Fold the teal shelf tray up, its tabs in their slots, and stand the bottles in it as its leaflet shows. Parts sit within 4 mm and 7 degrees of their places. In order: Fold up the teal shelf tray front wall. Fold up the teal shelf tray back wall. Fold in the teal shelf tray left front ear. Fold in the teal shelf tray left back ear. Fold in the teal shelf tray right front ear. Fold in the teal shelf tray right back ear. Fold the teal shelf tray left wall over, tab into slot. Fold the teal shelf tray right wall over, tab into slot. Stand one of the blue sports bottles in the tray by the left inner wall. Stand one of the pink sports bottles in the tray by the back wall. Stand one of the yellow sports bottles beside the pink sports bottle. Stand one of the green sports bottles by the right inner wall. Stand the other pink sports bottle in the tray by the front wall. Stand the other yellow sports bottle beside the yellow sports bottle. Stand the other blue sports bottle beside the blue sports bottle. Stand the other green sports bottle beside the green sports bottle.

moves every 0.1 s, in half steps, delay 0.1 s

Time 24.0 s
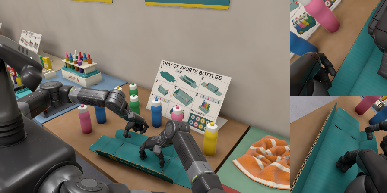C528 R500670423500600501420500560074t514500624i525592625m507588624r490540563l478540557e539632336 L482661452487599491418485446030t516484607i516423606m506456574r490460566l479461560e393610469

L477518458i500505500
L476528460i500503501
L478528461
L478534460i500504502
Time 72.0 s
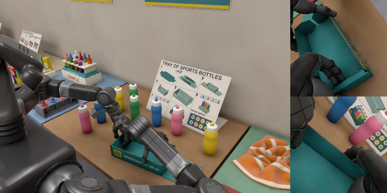C528 R500662429500600500547500589096t514475615i520622614m504620617r487619614l472611597e536632345 L466664449482598511415479549016t516467622i523436624m506435623r490459561l479460556e380603471

Rt501498500 L496498501496500493500t501488496i500508498m500504499r500500499
Rr500498501 L496496501491500485500t501487496i500508498m500504499
Rt502499500 L494496501488500480500t501487496i499508498m500505499r499500499
Rr500499500 L494496501488500478500t501487496i499509498m500505499l500499499
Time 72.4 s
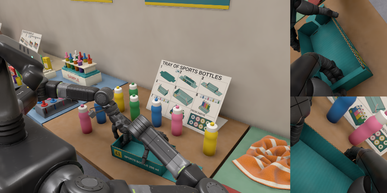C528 R500662429500600500546500589096t514473615i520621614m504620617r488619615l472611597e536632345 L466664450488599507414486550007t515462621i524440624m506439623r490459560l478460555e377604471

L494496501488500478500t501487496i499509497m500506498
Rt501501500i501499501 L494496501488500480500t501486495i498511496m500507497r500499499
L496496501488500480500t501485494i498512496m499508497
L496498501488500480500t501484494i498513496m499509497l501500499
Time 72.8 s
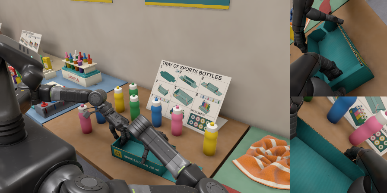C528 R500662429500600500546500589096t516473614i520622614m504620617r488618615l472611597e536632345 L465664450504600498414504550004t515460622i523441624m506440623r490458559l478459554e368609470

Rt500501501i501498501 L494498501486500480500t502483493i498513495m499509496r500500499
L494498501488500480500t502481492i497515494m500511495
L496498501491500485500t502480492
Rt500501500i500498501r499500500 Lt502479491i498516493m500512494
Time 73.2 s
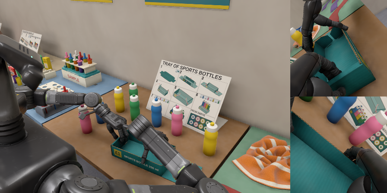C528 R500662429500600500546500589096t516474615i521621614m504620617r488618615l472611597e536632345 L465664450516598491415519549003t515459622i523441625m506440624r490458559l479459553e361614468

hold
Lt502478490i497518492m499514493r500499499l500500499
hold
Rt499501500 Lt502476489i496519492r500499499l500499499
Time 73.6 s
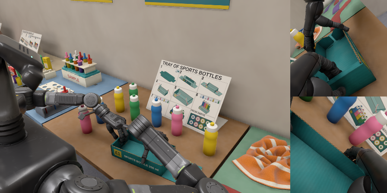C528 R500662429500600500546500589096t516474615i521621614m504620617r487619615l472611597e536632345 L465664450519598489415522549003t515459622i523441625m507440624r490458558l478459552e360615468

Lt503475488i497519491m498515492r500500499
Rt499500500i499498501 L499496496
Rr500499501 Lt503474487i498521491m498516492r500500499
Lt504473486i498521490m499517491l500500499
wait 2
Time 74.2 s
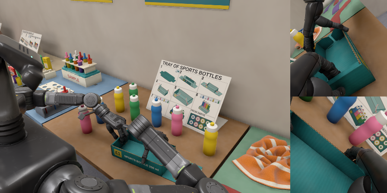C528 R500662429500600500546500589096t515474615i520622614m504620617r487619615l472611597e536632345 L465664450519598489415522549003t514458622i521441625m506440624r490457557l478458552e360614468

Ri500497501 L500510498503500504500t505475488i503519492m498514493r500499499e507494503
Rt499500500 L502524498505500507500t504483493i503515494m498511495
Rr501499500 L501530496505500507500t502490497i502511496m497507497
L501540494t502490497i499507498m498505498
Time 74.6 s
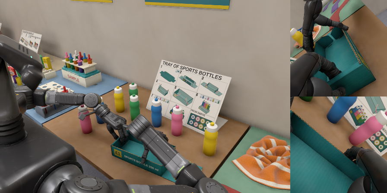C528 R500662429500600500546500589096t516474615i520621614m504620617r487619615l472611597e536632345 L465664450517598491415519549003t515459622i524442625m508441624r490457556l478458551e361613469

L501544494t501493498i499505499m499503499
L499538496t502493498i499503499m500501500
Rt499500500 L499536496t501494498
Rt499500500i501499502 Lt501495499i499502499m500501500
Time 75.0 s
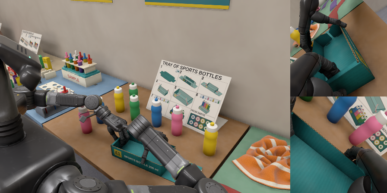C528 R500662428500600500547500589096t515474615i520621614m504620617r488618615l472611597e536632345 L465666450517598493415518549005t515462623i524443625m506441624r490456555l478458551e362614469

Lt501495499m500499500
Lt501496499i500501500r500501501
Rt500497498i501501498m500503497r500505496l500505496 Lt501496499
R502502500t501492494i501508492m500508492r500508494l498511490 L495524497t500499500i500501500m500501500r500500501
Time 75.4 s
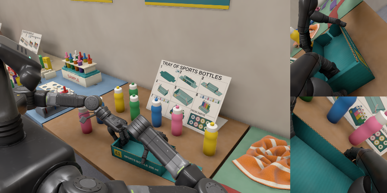C528 R500661428500600500546500589096t515474615i520621615m504620617r488618615l472611597e536633345 L466667450518598494415518550007t515464624i523443625m506440624r490456555l478458551e362614469

Rt501491493i501510491m500510492r500512490 L493514497t499500500i500499500m500501500
R502502502i500507494m500507494l499506494 L495504497496500511500t500501500m500499500
Rt500497497l499504495 L497494496498500513500t500502500i500498500m500498500
R500500500i500499500l499504496 L499488494503500516500t500503500i500498500m500497500
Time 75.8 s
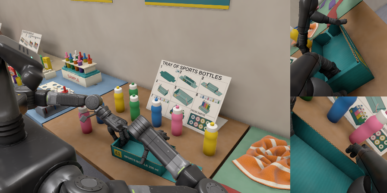C528 R500662428500600500546500589096t516465608i521630606m504630609r488630605l470622588e536633345 L465666450515599493415517550009t514465624i524441625m506440624r490456555l478458551e362614469

R499494496i500499501 L501474496507500515500t500506500i500494500m500494500r500501501l500501501
R503464493500502502500 L501444496506498511500t500512500i500488500m500488501r500502503e516460507
R514432489503504504500 L501422496503494506500t500516500i500484500m500485501r500502506l501502505e503456506
R542432475506508511500 L507430493500482502500m500490501l501501504e501460504
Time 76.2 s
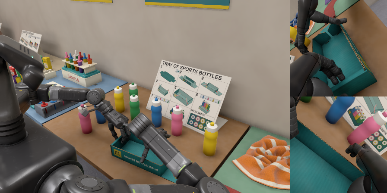C528 R501658428499600500547501588096t516464607i521630607m504631608r488631604l470624585e536632345 L465659450506600497413507549029t515474624i524432625m506430625r490458558l478459552e366609470

R573458455507512517500 L512458489498468500500m500495500r500501502e500470502
R593478445511516522500 L514480489498462502500r500500502l501501503
R595486443513518524500 L516488489500460502500
R586492448510516520500 L516494487500460502500r500500502
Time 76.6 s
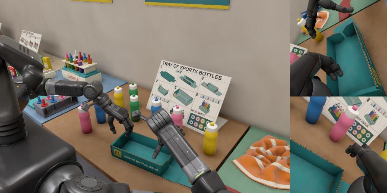C528 R515650420487599507555502584096t516464607i521630607m504631608r488631604l470624585e541627332 L467651448505600498404505529046t514484624i524423625m506423625r490459562l479461557e366602471

R568494460509514517500 L514496489500460502500r500500502l500500502
R537496479 L513500491498460502500
R513498491 L513502491498460500500r500500502
R500498498500500500500 L512502489500460500500r500501501
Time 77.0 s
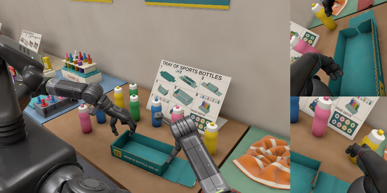C528 R527649414478597513561503579096t515464607i521630607m504631608r488631604l470624585e542625315 L471651446504600499400504500047t514484624i524423625m506422625r490459565l479461559e369600471

L512502489500460502500
L514500489500460502500
L514500489500460502500
L512500489498460502500e548498497
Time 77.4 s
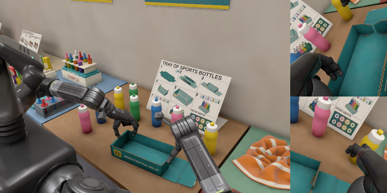C528 R527649414478597513561503579096t515464607i521630607m504631608r488631604l470624585e542625314 L474651445503600500403503475047t514484624i524423625m506422625r490460566l479461559e376600471

L512502489498460502500e548496497
R498498500 L512502489500460502500
L512502489500460502500
L513502491500460502500
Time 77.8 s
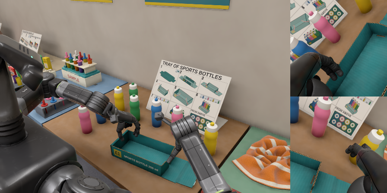C528 R527649414478597513561503579096t515464607i521630607m504631608r488631604l470624585e542625314 L477652443502600500414502449047t514484624i524423625m506422625r490460566l479461559e386600471

L513502491500462502500
L512500489500462502500
L512500489500462502500e556496485
L511500492500470502500
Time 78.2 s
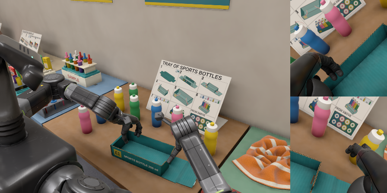C528 R527649414478597513561503579096t515464607i521630607m504631608r488631604l470624585e542625314 L480652441501600500435500424047t514484624i524423625m506422625r490460566l479461559e397601469

L507500495500478502500
L502500498500488500500
hold
L496498501500500500500
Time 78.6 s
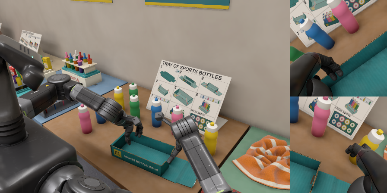C528 R527649414478597513561503579096t515464607i521630607m504631608r488631604l470624585e542625314 L482653440500600500446500416047t514484624i524423625m506422625r490460566l479461559e404601467

hold
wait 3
R496498501 L496498501
hold
hold
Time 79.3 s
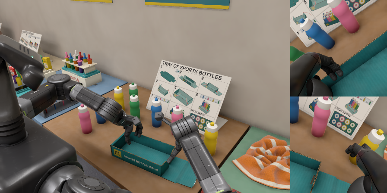C528 R527649414478597513561503579096t516464607i521630607m504631608r488631604l470624585e542625314 L481653440500600500446500416047t514484624i524423625m506422625r490460566l479461559e404601467

hold
Ri500499501
Rt500505505i501494507m500496504r499491505l499500500
Rt502512510i502489510m501489509r499458511l501480516
Rt501518514i502483513m502486512r501420489l505442518
Rt500518511i502484510m502485511r503426464l509422488
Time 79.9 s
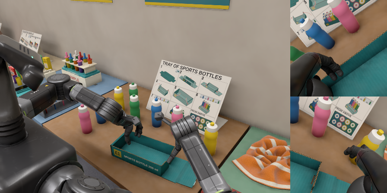C528 R527649414478597513561503579096t516469612i522624614m504626612r487615612l470618591e542625314 L481653440500600500446500416047t514484624i524423625m506422625r490460566l479461559e404601467

Rt500512506i501487506m501485508r503459457l507441456
Rt499506502i500493503l504477461
Rm500495502l501498481
Rr500499494l500500494
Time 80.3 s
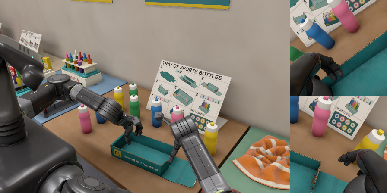C528 R527649414478597513561503579096t516486622i524607624m506609624r490541574l478539570e542625314 L481653440500600500446500416047t514484624i524423625m506422625r490460566l479461559e404601467

Rl500501497 L498498500i500499500
Rr500500498l500500499 Lt500506501i500491500m500496500r500500502
Rr500500499 Lt499523500i500474496m500482499r499501512l500501504
Lt500538493i498462490m499466494r496477541l499493529
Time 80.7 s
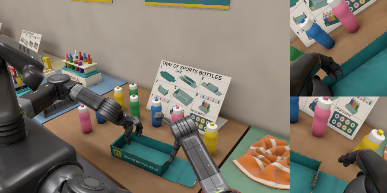C528 R527649414478597513561503579096t515488623i524606624m506606625r490540567l479539560e542625314 L481653440500600500446500416050t514486624i524420625m506421625r490460566l479461559e404601467

Lt501540485i497464486m498461488r494436545l494460545
Lt499528484i498476488m498468486r497418524l488422524
Lt499514489i499486491l492424493
Lt501505495m500491494r503475492l495456479
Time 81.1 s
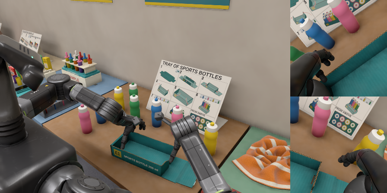C528 R527649414478597513561503579096t515488623i524606624m506606625r490540566l479539560e542625314 L481653440500600500445500416096t514531613i521377612m504379614r485402616l473420606e404601467

Lt502502497r502487492l501486487
Ll501496495
Lt500501499r500494497
hold
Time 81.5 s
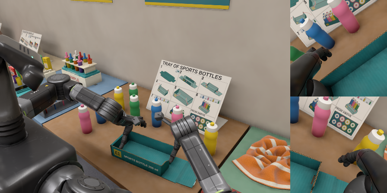C528 R527649414478597513561503579096t515488623i524606624m506606625r490540566l479539560e542625314 L481653440500600500446500416096t515536606i521370607m504370608r488371605l469376585e404601467

hold
hold
R494502499500502500500t500509501i500497501m500496500 L500524500500504500500t500497503i500505504m500504503r500504503l501504504
R491506498t500515501i500491501m500490500 L500548500500506498500t500491508i500506505m500510508r500506505l502505506
R489512498498504500500t500516501i500489501m500487500 L498550500t500490508i500506505m500505504r500506505l502505506
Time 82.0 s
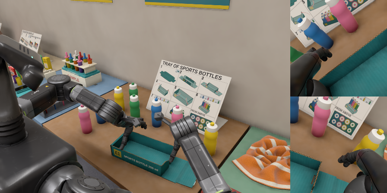C528 R527649414478597513562503579096t515493624i523604625m506604625r490540566l479539560e542625314 L482656440499600500444500417096t515535608i521373610m504372610r488371606l471379588e404602467

R491514498t499514500i500488500m500487500 L498534500t500497502i500506504m500505504r500505504l501503503
R492514500t499514500i500489500m500488500 L498518500500500500500t500499500i500505504m500503503r500505504
R494516499500502500500t500506500i500488500m500488500 Li500502501m500502501r500506505l500503502
R494518499t500506500i500488500m500489500 Ll500502502
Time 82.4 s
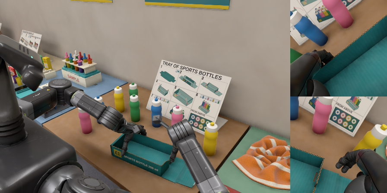C528 R525653413478597513563504578060t515512624i523588625m506587625r490540566l479539560e542627314 L482663440500600499443499418096t515531611i521380615m504379616r488378612l472383593e403607467

R494518501t500506500i500499500m500499500l500500499 Li500500499
R496516501t501520498i500495500m500495499r500501498l500500498
R496516501t500501500i500497500m500498500r500501500l501500500
R496516501t501507499i500491499m500492499r500500499l501500499
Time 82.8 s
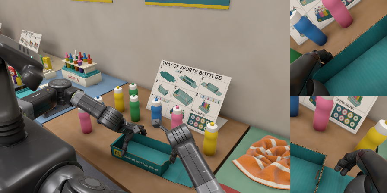C528 R525657413477597513563504577040t515525623i523580626m506579625r490541565l478539559e541628314 L482663440500600499443499418096t515531611i521380614m504379615r488382615l472385594e403607467

R496514501t500491501i500499500m500500501r500499501l500500501
R496512501
R496510501r500500501
R496510501
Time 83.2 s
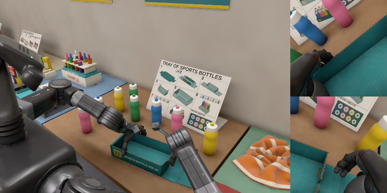C528 R525660413477597513563504577045t515518624i523577625m506578625r490540566l479539559e541630313 L482663440500600499443499418096t515531611i521380614m504379615r488382615l472385594e403607467

R496510501
R485512509
R474514515e498510521
R471510518
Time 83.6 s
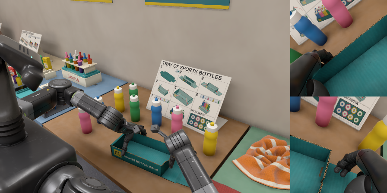C528 R523663415477596513563504577046t515516624i523577626m506578626r490540566l478539560e540631314 L482663440500600499443499418096t515531611i521380614m504379615r488382615l472385594e403607467

R474504515
R483500509
L498498500t501496502i500501501m500501500r500501500l500501501
hold
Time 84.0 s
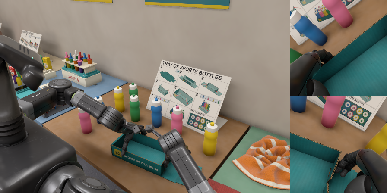C528 R519664417478597513563504577046t515516624i523577626m506578626r490540566l478539560e540633318 L482663440500600499443499418096t515531612i521380614m504379615r488382615l472385594e403607467

hold
L498496500
L498494500t500497502
L498494500
hold
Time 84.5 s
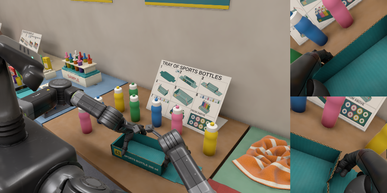C528 R519664417477597513563504577046t515516624i523577626m506578626r490540566l478539560e539633318 L482662440500600499443499418096t515529612i521380614m504380615r488382615l472386595e403607467

Lr500501501
Li500502501
Lt500499501r500502501
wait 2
Lt500497501i500502501m500501501r500502501
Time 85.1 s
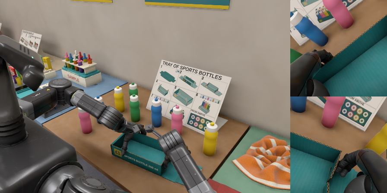C528 R519664417477597513563504577046t515516624i523577626m506578626r490540566l478539560e540633318 L482662440500600500443500418096t515528613i521380615m504380615r488383616l472386595e403607467

Lt501496502i500504502m500503502l500502501
Lt501495503i500505503r500502501l500502502
Lt501495503i500506504m500503503r500503501l500502502
Lt500494503i500507504m500503502r500503501l500502502
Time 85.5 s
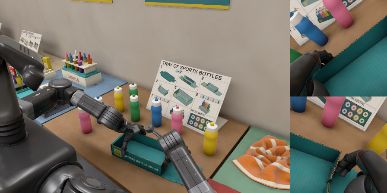C528 R519664417477597513563504577046t515516624i523577626m506578626r490540566l478539560e539633318 L482662440500600500443500418096t515525615i521382616m504382617r488384616l472388597e404607467

Lt500492503i500508503m500504502l500503502
Lt500491504i500509504m500505502r500502501l500503502
Lt500491503i500509504m500505502r500503501
Lt500491503i500510504m500506502
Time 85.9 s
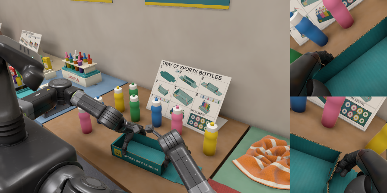C528 R519664417477597513563504577046t515516624i523577626m506578626r490540566l478539560e540633318 L482662440500600500443500418096t515522617i521383617m504384619r488385617l472392599e403607467

Lt500490504i499511505r500504502
Li499512505m500507502
Rt500499500 Lt499489504r500505502
R507492493502498500500 L496498501500500498500t499487504
R523484481507492503500 L494496501497500496500i500512505r500505502e491494504
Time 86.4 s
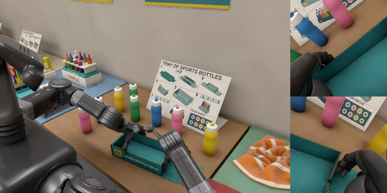C528 R519664417477597513563504577046t515516624i523578626m506578626r490540566l478539560e539633318 L482662440500600500443500418096t515522617i521384618m504385620r488386617l472392600e403607467

R539472470511488506500 L492492502495500493500t499485505i500513505m500507502
R546456462514484509500 L491488504491500487500t498486505
R547446458514482509500 L489486506491500483500t498488504i500512504r501505502
R552442453516478511500 L487486507491500483500t498488504i500511504m500506502
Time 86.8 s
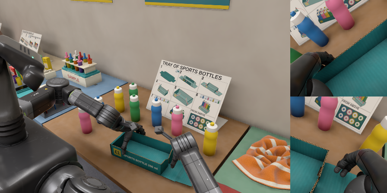C528 R526659412472594518557501582047t515516624i523578626m506578626r490540566l478539560e541627306 L481661440505600496443500418096t515522617i521384618m504386620r488387618l472392600e399606468

R561446445519476513500 L487486507491500485500t498489504i499510504
R570460439522478516500 L489488504491500487500t498490503r500505502
R570482441524480518500 L491490504492500489500i499509503
R559510450526482517500 L493494504494500491500t498491503
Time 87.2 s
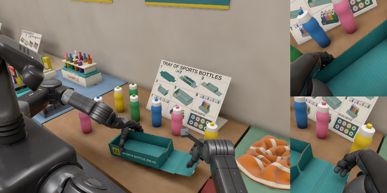C528 R538649401460589524543495590047t515516624i523578626m506578626r490540566l478539560e539616290 L479658442516598490443501418096t515523617i521384618m504386621r488387618l472392600e391608470

R541538461523486514500 L494494503r501506502
R522564477516490509500 Li500509504
R492566500509492506500 L498496500500500498500
R458546523
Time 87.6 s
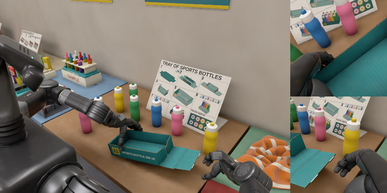C528 R548654394450580532536486592047t515516624i523578626m506578626r490540566l478539560e536616284 L479657442520597488443501418096t515522617i521384618m504386621r488387618l472392600e388608470

R434524539e503514514 L496498501
R429510543
R434502539500500498500
R441498534499500496500 L500500498500500502500t498492502i500508503
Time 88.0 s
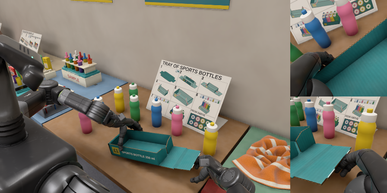C528 R538663400447578533533484593047t515516624i523577626m506578626r490540566l478539560e536621287 L479657442520597488443501418096t515522617i521384618m504386621r488387618l472392600e387608470

R456492527499500494500 L504502497503500506500
R473484518498496492500 L503504495504500507500t498493502
R485484509499490486500i501500500 L503504495504500507500r500507502
R489488506500484482500 L503506495506500509500
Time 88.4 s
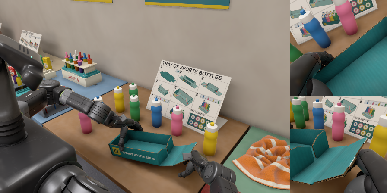C528 R529662405450580532532483593047t515516624i523577626m506578626r490540566l478539560e537622290 L479658442518598489443501418096t515522617i521383618m504385621r488387618l472392600e390608470

R491494506502478477500 L503508495506500509500
R489496508503474475500 L505508495506500509500i500509504m501508502
R489496508503472473500 L505508495506500511500
R486494511501470473500 L505510495507500513500
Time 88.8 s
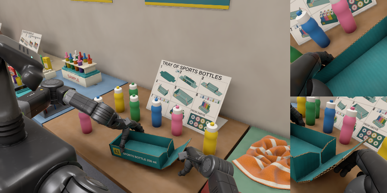C528 R528661406457586527518479596047t515516624i524577626m506578626r490540566l478539560e538624293 L480659441513599493443501418096t515522617i521383618m504385621r487387618l472392600e395607469

R486492513501468475500 L505510495507500513500
R484492513504468479500 L504510497506500511500e531490492
R486484513505468483500i500501500 L502508498504500509500
R486470511506466487500 L500504498503498506500
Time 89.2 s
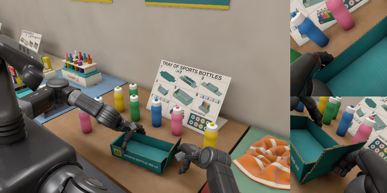C528 R526661409469593520490476597047t515516624i524576626m506578626r490540566l478539560e539626299 L482661440503600498442500418096t515522617i521383618m504386621r487387618l472392600e401606467

R488458513506466487500i500502500 L500502498
R486456513506466487500i500502499 L498500498500500502500
R483460518503466485500i500502499 Lm500507501r501507502
R478472521500464482500
